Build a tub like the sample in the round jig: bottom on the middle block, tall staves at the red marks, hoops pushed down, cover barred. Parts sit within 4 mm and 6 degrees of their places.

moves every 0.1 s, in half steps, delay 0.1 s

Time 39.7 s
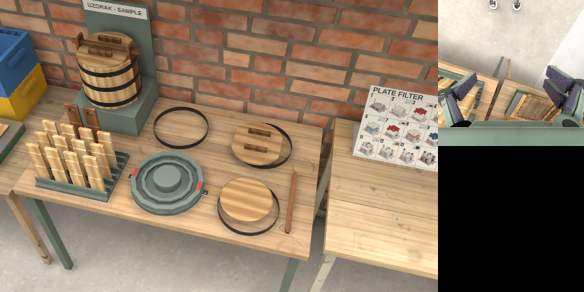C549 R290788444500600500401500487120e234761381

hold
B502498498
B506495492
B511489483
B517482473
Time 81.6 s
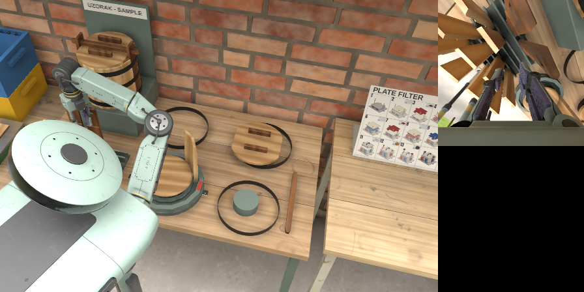C549 R379798529501600499569500572032e459765494

R423504518501422502500e426488506
R444502514501442502500
R471502509501468502500
hold
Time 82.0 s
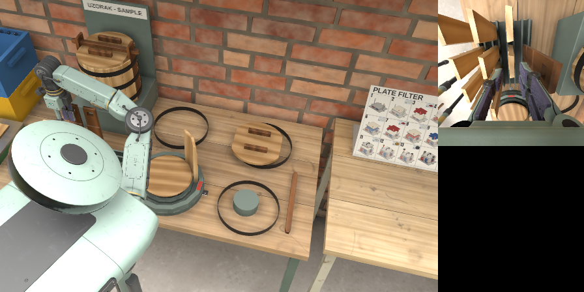C549 R365799532500600499525500597032e443764496

hold
hold
R500498500
hold
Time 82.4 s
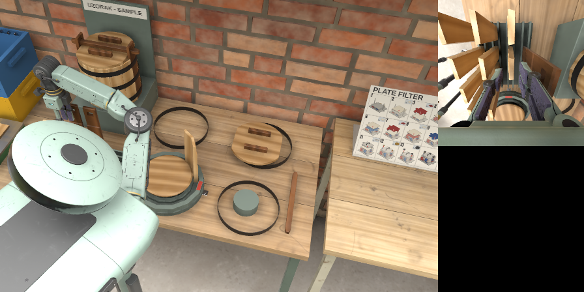C549 R364799532500600500523500597032e442765496

hold
hold
R500522500
R501544502
R501572502
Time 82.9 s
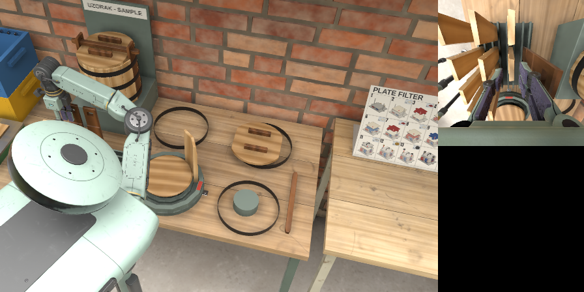C549 R364801532500600500524500597032e443765496

R498584501
R499590498
R500582500
R500564500
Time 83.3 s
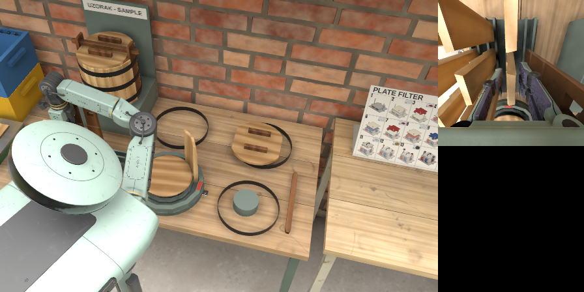C549 R364818532500600500524500597032e446773498

R500542500
R500520500
R500506500
hold
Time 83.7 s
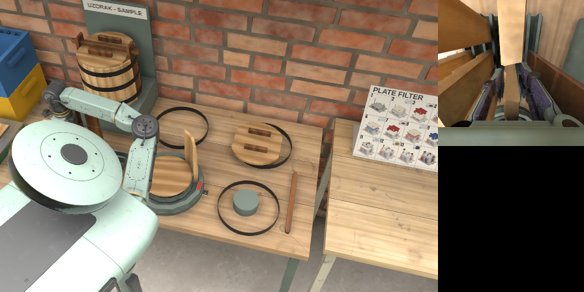C549 R364826533500600500524500597032e447777499

R500500500500500500467
hold
hold
hold
hold
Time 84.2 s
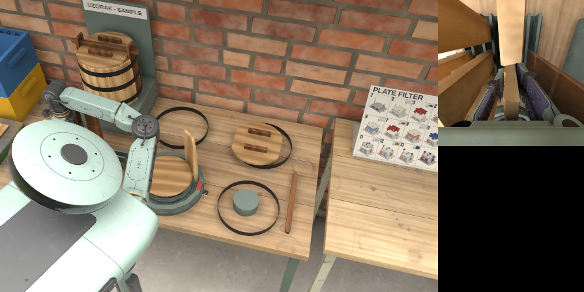C549 R364826533500600500524500597017e447777499

hold
hold
hold
R500498500
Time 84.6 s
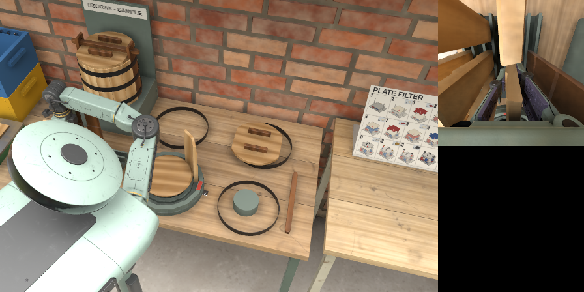C549 R364826533500600500524500597014e447777499

R500484500
R500466500
R499448498
R499440498
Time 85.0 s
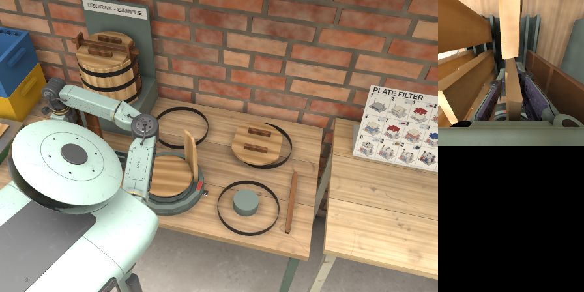C549 R364821533500600500524500597014e447776499

R500444500
R501458502
R500478500
R500490500
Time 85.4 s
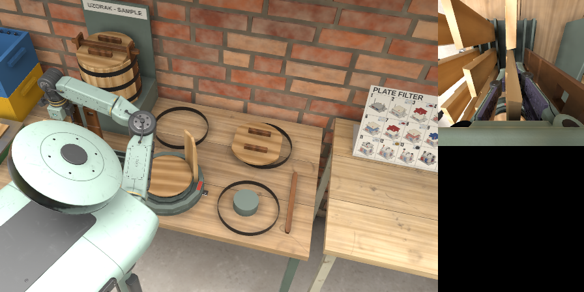C549 R364811533500600500524500597014e445770498

hold
hold
hold
R520498496500520500500
R542496490500542500500
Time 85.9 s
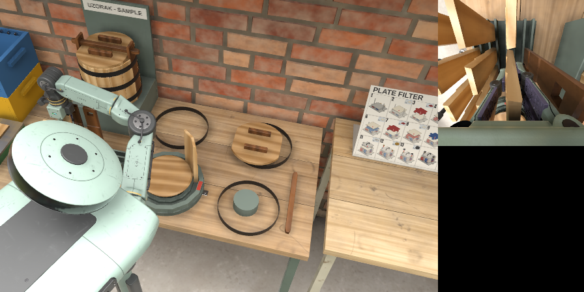C549 R364811532500600500524500597014e445770498

R568494484500566500500
R585492480498584501500
R595492482498594501500e593486473
R596492486497596500500e589486469
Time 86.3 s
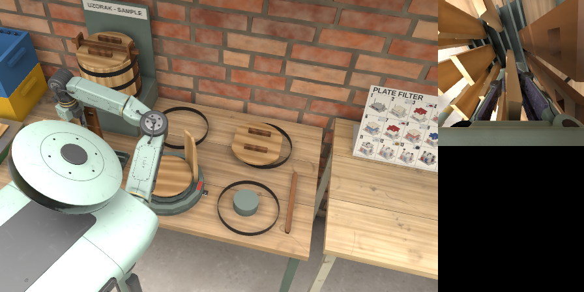C549 R376810529500600500562500579014e458767495

R596492492497596500500
R597492499499596498500
R599492505499596498500
R599492508499596498500
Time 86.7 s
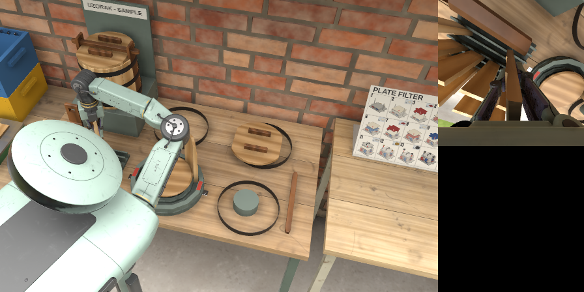C549 R396808527499600500598501522014e476764487

R598492510497596500500
R597492512500594500500
R597494512500596500500e555492453
R598494510499598498500e553512460
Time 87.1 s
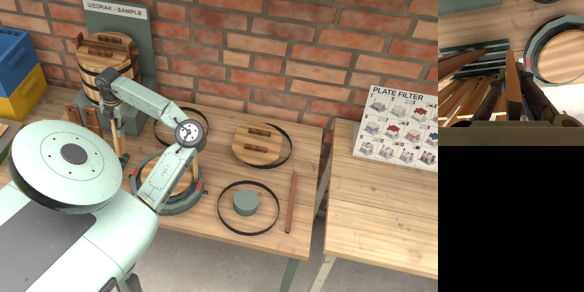C549 R416807529499600500590501456014e489758477

R598496510499596498500e548512461
R601498511499598498500e542492454
R598498510499596498500e536482450
R600498512499598498500e537504460
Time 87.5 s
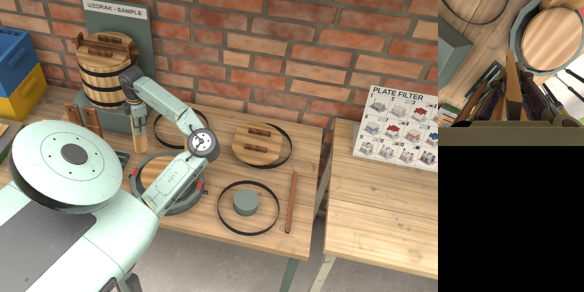C549 R436806531499600500542500409014e499759467

R597500512499596498500e534510466
R598502510499592498500e530502461
R590502504499570498500
R578502499500542500500
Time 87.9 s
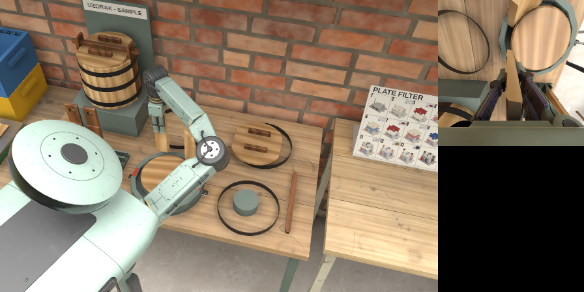C549 R457806534499600499475499403014e506759459

R564504498500520500500
R546506498
R523514499
R507520499
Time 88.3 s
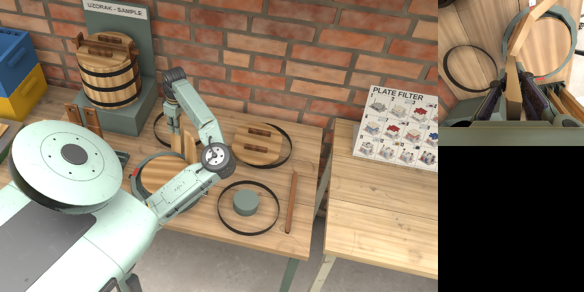C549 R470807533499600499456499410014e510760453

R502516499
R500506500
hold
hold
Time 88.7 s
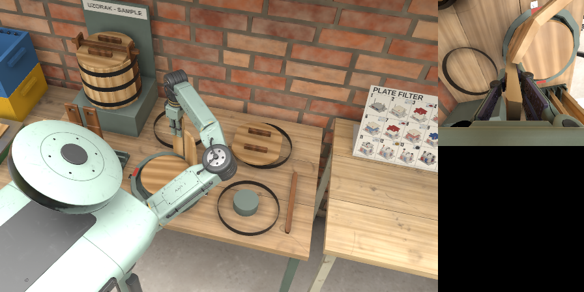C549 R471810533499600499457499410014e511761453

hold
R503516495500502500500
R506532492
R508538493
R505534496
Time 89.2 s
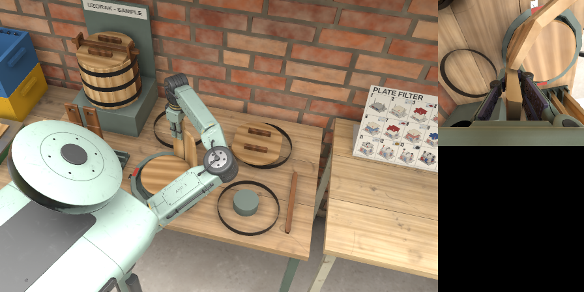C549 R472814532499600499456499410014e512762452

R500532497
R500534497
R500532500
R500528500500500500515
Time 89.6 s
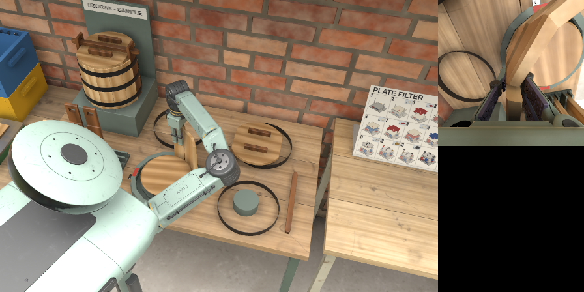C549 R472821532499600499456499410014e513765452

R500516500
hold
hold
hold
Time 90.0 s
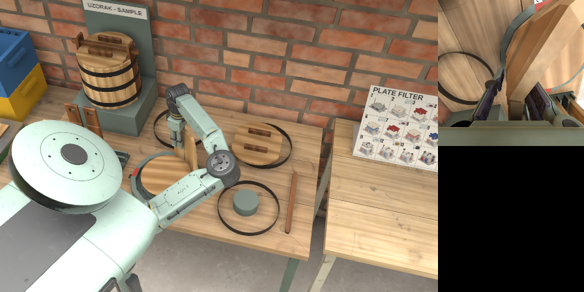C549 R472824532499600499456499410029e514766452

hold
R500492500
R500456500
R500414500e486466499
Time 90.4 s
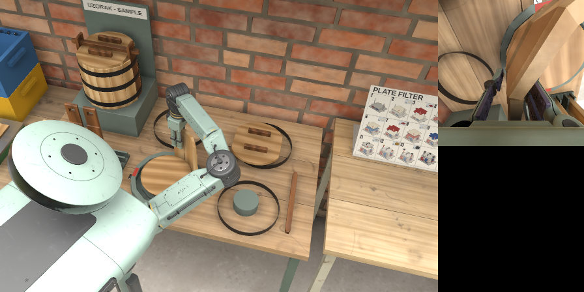C549 R473823532499600499456499410029e514766452

R500384500e480454498
R499386498e477454501
R500398500e476456502
R494422500499498498503e478466505
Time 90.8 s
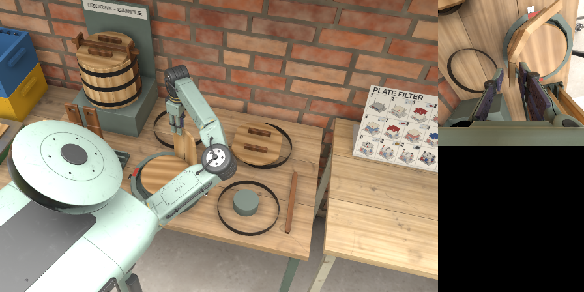C549 R473801532499600499456499410029e510758451

R474456501499490498500
R448486497500478500500
R418504497500452500500
R401506495500430500500
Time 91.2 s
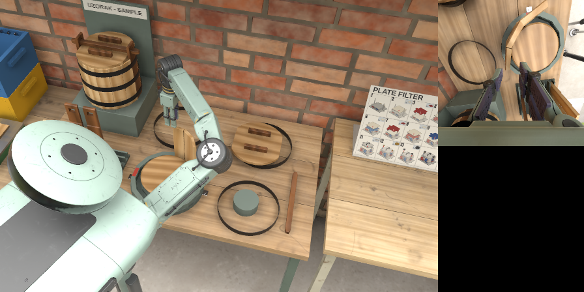C549 R466793531499600499466499406032e507753453

R391504496500414500500
R391506496500410500500
R390506494500414500500e461520559
R385506495500416500500
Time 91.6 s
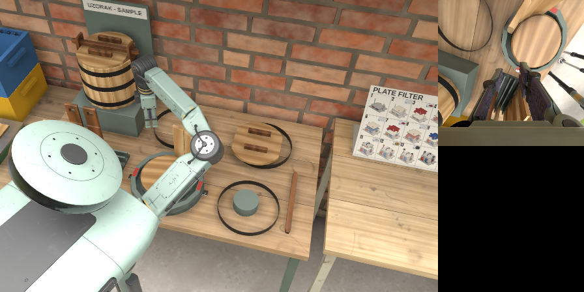C549 R444794531500600499525499403032e501755463

R385506495500418500500
R385506495500414503500
R387504494500412503500
R390504494501414502500
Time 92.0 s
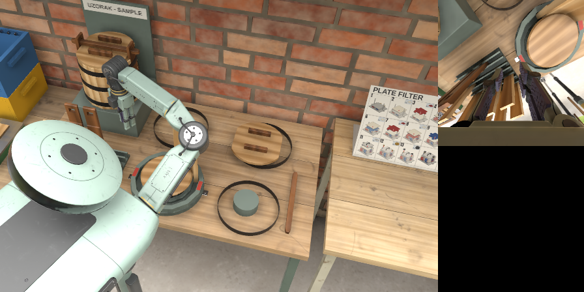C549 R420795530501600499576499434032e490758476

R388506496500414500500
R388506496500414500500e418520552
R387506497501410502500
R387506500501410502500
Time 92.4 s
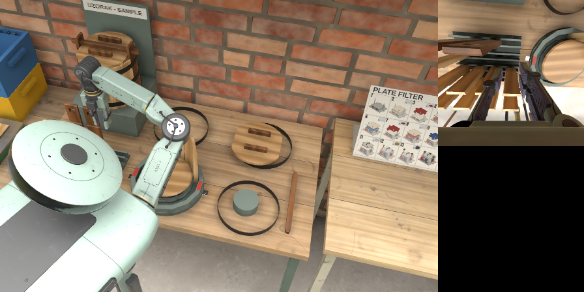C549 R397796529501600500600499490032e475761487

R386506505501410502500
R388504511501412502500
R388506517501412502500
R390506523501412502500
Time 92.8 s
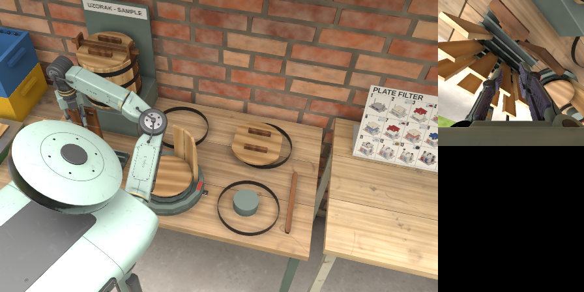C549 R374797530501600500586499552032e455764495

R392506524498414501500
R393506526498414501500
R413506522501430502500
R435502516503446503500
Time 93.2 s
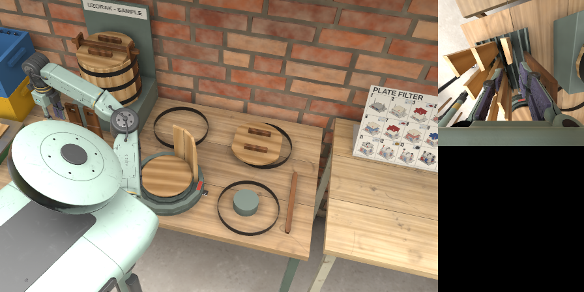C549 R352798535500600499541501591032e431766496

R465500511503470503500
hold
R498500504
hold
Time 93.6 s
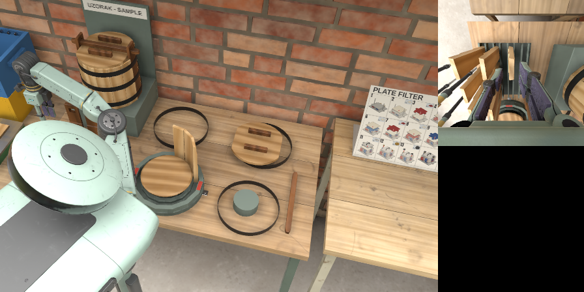C549 R346798537500600500523501597032e420767495

R500500500
hold
R501504502
R501520502500500497500
R501542502
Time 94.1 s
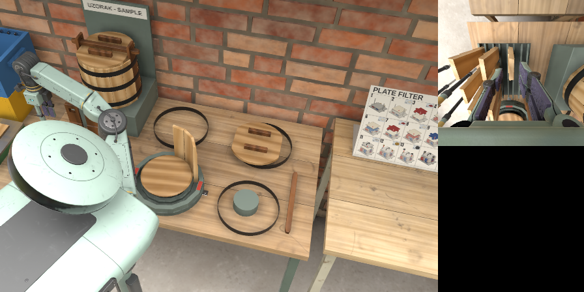C549 R346799537499600500524500597032e421767495

R500568500
R500586500
R500590500
R500584500
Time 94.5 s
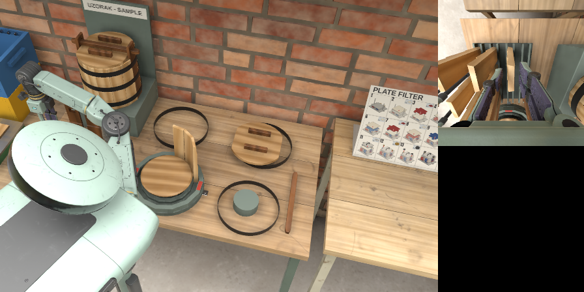C549 R346811537501600500524500597032e423773497

R500566500
R500544500
R500520500
hold
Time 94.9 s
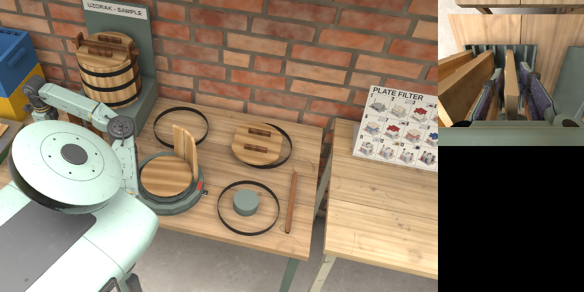C549 R346825537501600500524500597032e426779499

hold
R500500500500502500467
Re498508501
R500500500500500500500
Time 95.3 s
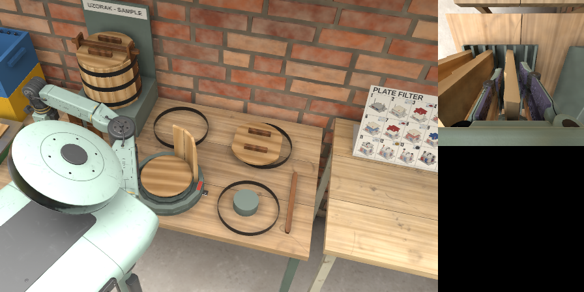C549 R346826537501600500524500597032e426780499

hold
hold
hold
hold
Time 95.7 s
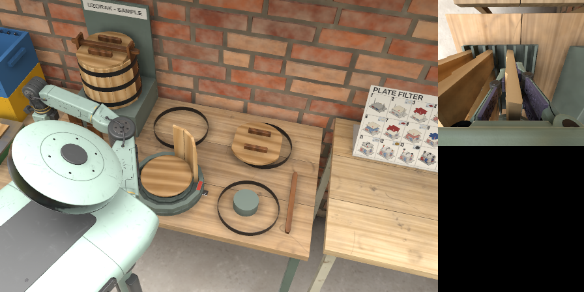C549 R346826537501600500524500597015e426781499

hold
R500496500
R500482500
R500466500
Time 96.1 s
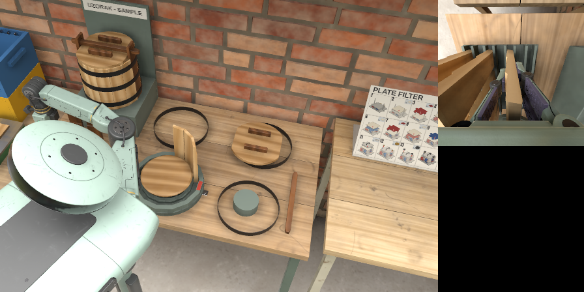C549 R346825537501600500524500597014e426781499

R500448500
R500440500
R500446500
R500458500
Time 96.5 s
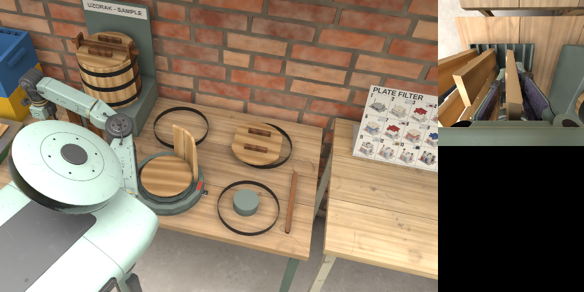C549 R346815537500600500524500597014e424776498

R500476500
hold
hold
R500500500
hold
